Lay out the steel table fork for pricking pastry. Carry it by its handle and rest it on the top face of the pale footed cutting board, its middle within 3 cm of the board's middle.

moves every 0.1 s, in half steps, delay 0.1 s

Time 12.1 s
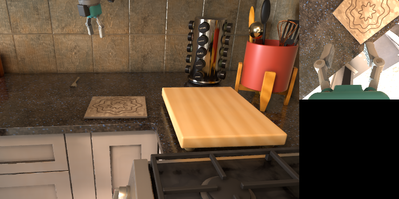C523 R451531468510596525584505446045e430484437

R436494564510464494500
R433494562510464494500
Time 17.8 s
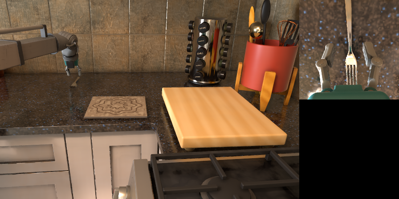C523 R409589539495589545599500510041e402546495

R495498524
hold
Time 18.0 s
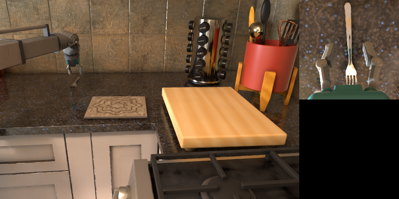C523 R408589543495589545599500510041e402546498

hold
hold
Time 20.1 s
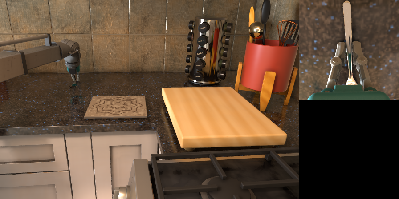C523 R408599543495589545599500510008e402555498

hold
hold
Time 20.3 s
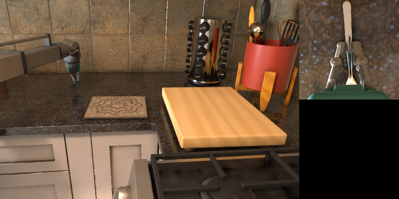C523 R408599543495589545599500510008e402555498

hold
hold
R500496500
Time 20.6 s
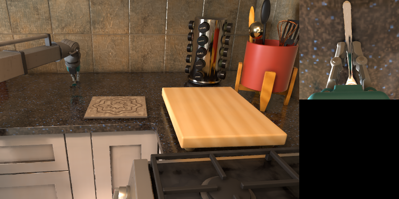C523 R408599543495589545599500510008e402555498

R500486500e500486500
R500470500e500472500
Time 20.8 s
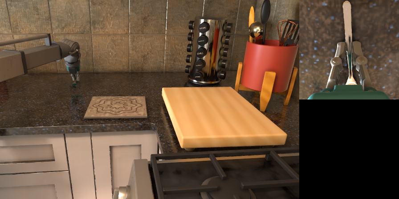C523 R408597543495589545599500510008e402554498

R500456500e499460497
R501444498e500456496
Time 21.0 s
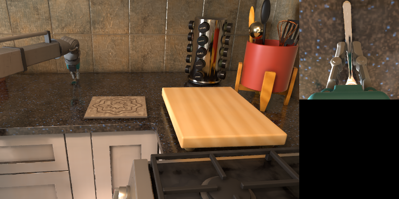C523 R408593544495589545599500510008e402549498

R501440498e500456491
R500444500e500456496
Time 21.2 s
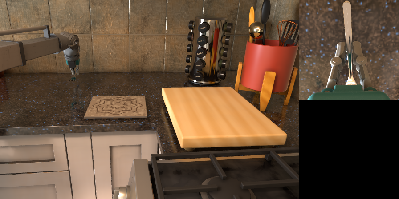C523 R408588543495588546599500510008e402544497

R499444502e498456499
R500446500e498456499
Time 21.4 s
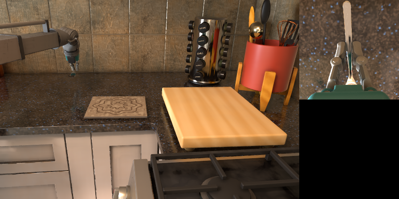C523 R408583544495588547599500510008e402539497

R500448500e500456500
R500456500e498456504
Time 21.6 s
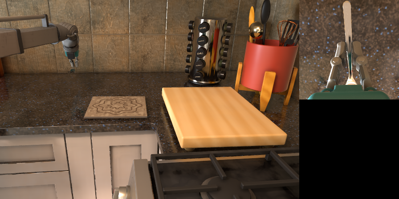C523 R408578543495588546599500510008e402534497

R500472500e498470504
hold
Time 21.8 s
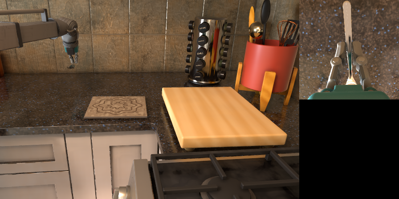C523 R408574543495589545599500510008e402530498

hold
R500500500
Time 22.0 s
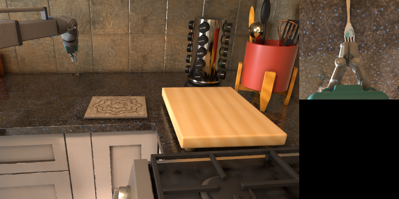C523 R408574543495589545599500510000e402530498

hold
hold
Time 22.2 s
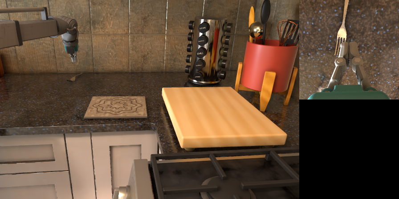C523 R408574543495589545599500510000e402530498

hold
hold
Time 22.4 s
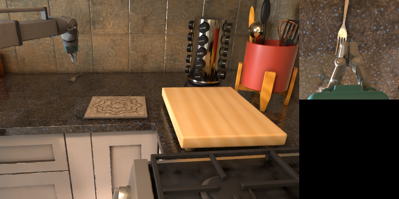C523 R408574543495589545599500510000e402530498

R499500506500502500526
R494500539500512500500
R487498574501522498540
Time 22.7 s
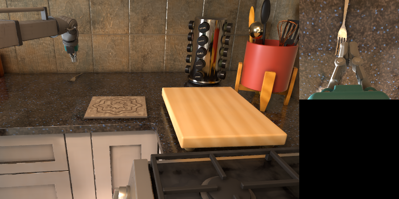C523 R408574545496589545600500509000e401530501

R483498590503526499500
R482498585502526501500
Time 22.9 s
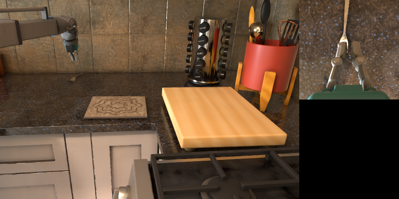C523 R407574554501589546600500499014e397530510

R489498553500516500500
hold
